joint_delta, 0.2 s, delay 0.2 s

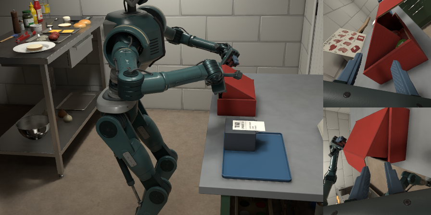R joints 66 76 -70 116 -53 50 -166, 420 -182 174, 17 81 -56, 22 -58 -78, 27. L joints 30 62 -44 92 -28 57 -155, 464 204 113, 20 -97 -13, -52 1 -85, 54. Torso joints 412. Base. Camera 454 -1703 757, -17 90 -41, 99 16 -4

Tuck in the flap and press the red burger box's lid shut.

R631428487600256573834473 L497484498544478443502484 B500500500
